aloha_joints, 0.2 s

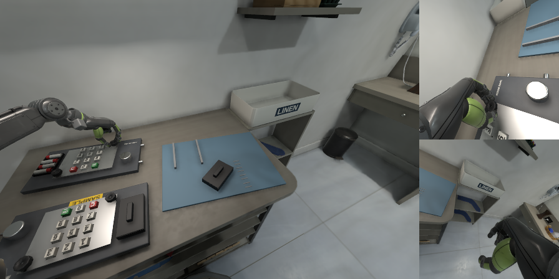R joints 134 90 -93 122 93 -94 32, 351 -383 235, -1 0 -100, 100 0 -1, 28, tips 15 17 124, 15 77 125, 6 43 74, -10 40 66, -21 39 60. L joints 97 80 -99 82 105 -53 -24, 499 494 49, 0 0 -100, -94 34 0, 19, tips 15 -29 124, 24 -64 126, 6 -64 126, -10 -42 56, -22 -42 51. Torso joints 291. Base. Head 10 41. Camera 104 16 469, 75 14 -65, 18 -98 0
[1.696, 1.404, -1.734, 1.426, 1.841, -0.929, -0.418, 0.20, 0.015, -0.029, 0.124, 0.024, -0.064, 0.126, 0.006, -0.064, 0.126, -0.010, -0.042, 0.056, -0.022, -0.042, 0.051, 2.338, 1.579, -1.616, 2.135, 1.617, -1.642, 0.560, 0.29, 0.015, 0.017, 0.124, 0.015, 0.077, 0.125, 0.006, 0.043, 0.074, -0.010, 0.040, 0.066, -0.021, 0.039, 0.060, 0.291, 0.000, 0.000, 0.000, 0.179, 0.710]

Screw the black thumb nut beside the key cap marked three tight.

[1.683, 1.306, -1.741, 1.193, 2.143, -1.116, -0.979, 0.04, 0.016, -0.047, 0.119, 0.022, -0.054, 0.123, 0.006, -0.054, 0.122, -0.011, -0.043, 0.056, -0.021, -0.042, 0.051, 2.337, 1.580, -1.617, 2.136, 1.616, -1.641, 0.560, 0.30, 0.015, 0.017, 0.125, 0.015, 0.077, 0.125, 0.006, 0.043, 0.074, -0.010, 0.040, 0.066, -0.021, 0.039, 0.060, 0.292, 0.000, 0.000, 0.000, 0.179, 0.710]
